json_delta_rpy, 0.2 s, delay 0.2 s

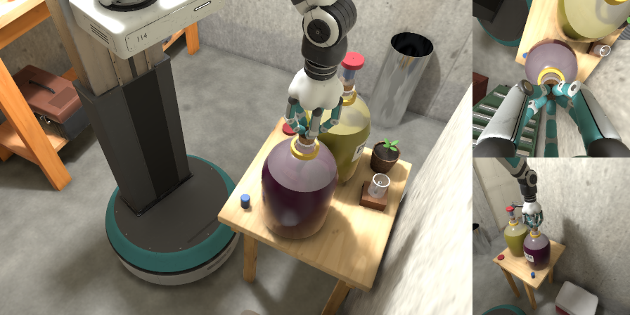R 562 77 351, 1 -1 -100, 98 -19 1, 16, tips 0 -16 146, 15 -5 145, 9 12 145, -9 13 145, -15 -5 145. Base. Camera 863 -427 964, -45 43 -78, 70 71 -1

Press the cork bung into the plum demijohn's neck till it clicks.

{"arm": {"position": {"x": -1.1, "y": 0.2, "z": -6.8}, "grip": 0.08, "thumb": {"thumb_x": 0.0, "thumb_y": -1.7, "thumb_z": 0.6}, "index": {"index_x": 1.7, "index_y": -0.1, "index_z": 1.2}, "middle": {"middle_x": 1.4, "middle_y": 1.0, "middle_z": 1.1}, "ring": {"ring_x": -0.7, "ring_y": 1.7, "ring_z": 1.2}, "little": {"little_x": -1.9, "little_y": 0.1, "little_z": 1.1}}}
